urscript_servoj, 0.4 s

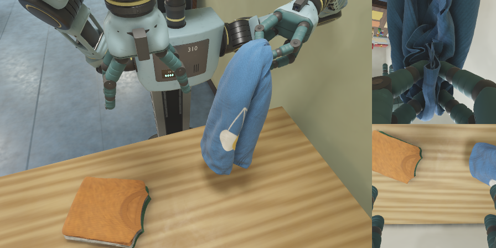R joints 155 16 -127 57 -32 115 124, 430 -154 1317, 0 0 -100, 0 100 0, 112, tips 19 -66 131, 19 66 131, -19 66 131, -19 -66 131. L joints 141 65 -96 116 -49 48 88, 421 82 1322, 46 -80 -38, 87 50 0, 2, tips 18 8 132, 19 -11 132, -19 -10 132, -19 9 133. Torso joints 661. Base. Camera 706 -171 1567, -57 19 -80, 30 95 1
servoj([2.7107, 0.2728, -2.2186, 0.9990, -0.5607, 2.0104, 2.1562]) # right
rq_move(0) # right
set_thumb([0.019, -0.066, 0.131]) # right
set_index([0.019, 0.066, 0.131]) # right
set_middle([-0.019, 0.066, 0.131]) # right
set_ring([-0.019, -0.066, 0.131]) # right
servoj([2.4676, 1.1401, -1.6717, 2.0198, -0.8539, 0.8381, 1.5427]) # left
rq_move(250) # left
set_thumb([0.018, 0.008, 0.132]) # left
set_index([0.019, -0.011, 0.132]) # left
set_middle([-0.019, -0.010, 0.132]) # left
set_ring([-0.019, 0.009, 0.133]) # left
set_torso([0.661])
set_base([0.000, 0.000, 0.0000])

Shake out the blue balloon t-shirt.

servoj([2.4703, 1.1431, -1.6728, 2.0272, -0.8582, 0.8348, 1.5511]) # left
rq_move(255) # left
set_thumb([0.019, -0.022, 0.112]) # left
set_index([0.019, 0.032, 0.100]) # left
set_middle([-0.019, 0.030, 0.100]) # left
set_ring([-0.019, -0.032, 0.100]) # left
